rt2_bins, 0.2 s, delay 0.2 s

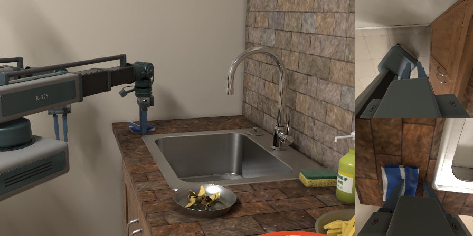R 720 -127 14, 3 3 -100, -71 -71 -4, 52. L 453 52 14, 1 0 -100, 74 -68 1, 16. Camera -650 -1119 486, 83 50 -25, 52 -85 0

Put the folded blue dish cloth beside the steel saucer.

0 128 128 128 129 127 128 139 128 128 128 128 128 128 204
